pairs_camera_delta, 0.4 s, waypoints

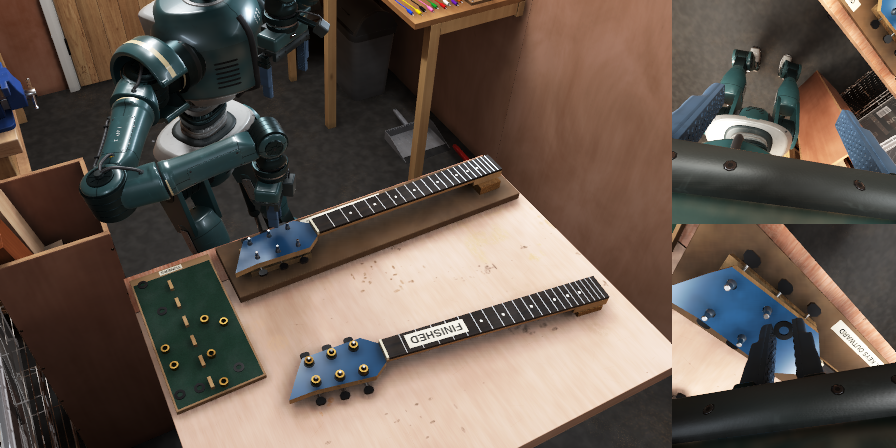R -126 -14 1374, -1 69 72, 13 -71 69, 18. L -106 -308 1398, 0 70 72, -55 60 -58, 110. Base. Camera 2036, 0 -70 -72

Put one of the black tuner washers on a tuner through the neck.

R: position x=+24 y=-3 z=+12 rotation rx=+0.0 ry=+0.2 rz=-0.2 grip=-8 | L: position x=+0 y=+0 z=+0 | base forward=+0 left=+0 turn_left=+0.0
